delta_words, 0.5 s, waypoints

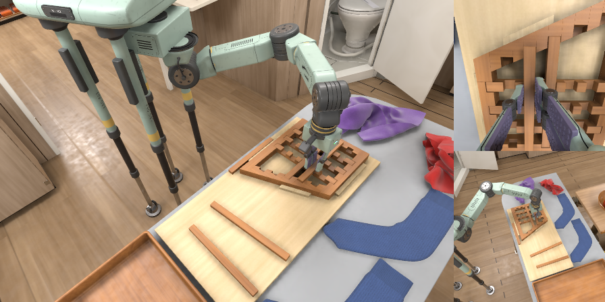R 202 677 548, 0 100 0, -68 0 73, 17. Camera 735, -6 74 67, 100 9 0

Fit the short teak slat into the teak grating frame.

R left 1 down 4 away 1 tipaway 0 close 17
